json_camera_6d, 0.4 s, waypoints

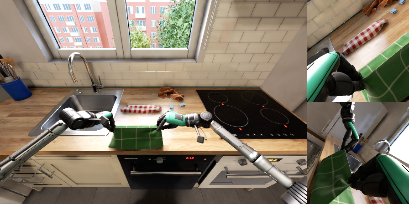R 32 132 589, -60 53 59, -77 -58 -26, 0, tips 16 47 124, 28 51 126, 4 49 127, -13 47 122, -27 49 110. L -207 134 587, 18 75 64, -18 66 -73, 0, tips 14 -40 126, 20 -51 126, 3 -50 126, -12 -47 122, -28 -49 110. Base. Head 0 39. Camera 733, 0 -77 -63
{"right": {"position": [0.032, 0.132, 0.589], "rotation": [-0.207, 0.616, -0.760, -0.769, -0.582, -0.263], "gripper": 0.000, "thumb": [0.016, 0.047, 0.124], "index": [0.028, 0.051, 0.126], "middle": [0.004, 0.049, 0.127], "ring": [-0.013, 0.047, 0.122], "little": [-0.027, 0.049, 0.110]}, "left": {"position": [-0.207, 0.134, 0.587], "rotation": [0.967, -0.014, -0.254, -0.182, 0.660, -0.729], "gripper": 0.000, "thumb": [0.014, -0.040, 0.126], "index": [0.020, -0.051, 0.126], "middle": [0.003, -0.050, 0.126], "ring": [-0.012, -0.047, 0.122], "little": [-0.028, -0.049, 0.110]}, "base": [0.000, 0.000, 0.000], "head": [0.001, 0.680]}

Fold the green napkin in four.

{"right": {"position": [0.032, 0.121, 0.625], "rotation": [-0.250, 0.615, -0.747, -0.765, -0.599, -0.237], "gripper": 0.000, "thumb": [0.018, 0.070, 0.114], "index": [0.020, 0.036, 0.120], "middle": [0.005, 0.040, 0.122], "ring": [-0.013, 0.047, 0.122], "little": [-0.027, 0.049, 0.110]}, "left": {"position": [-0.207, 0.123, 0.624], "rotation": [0.971, -0.022, -0.238, -0.183, 0.576, -0.797], "gripper": 0.000, "thumb": [0.018, -0.069, 0.114], "index": [0.020, -0.034, 0.119], "middle": [0.004, -0.042, 0.122], "ring": [-0.012, -0.047, 0.122], "little": [-0.027, -0.050, 0.110]}, "base": [-0.001, 0.000, 0.000], "head": [0.003, 0.681]}
